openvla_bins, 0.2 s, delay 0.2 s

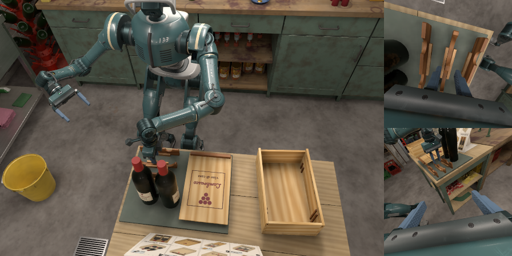R -525 -77 1350, 72 70 4, -60 65 -46, 110. L -162 128 1283, 6 61 79, 14 -79 60, 32. Base. Camera 1158, -5 -61 -79

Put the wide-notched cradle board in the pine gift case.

128 128 128 128 128 128 255 129 134 136 128 128 128 74 128 128 128
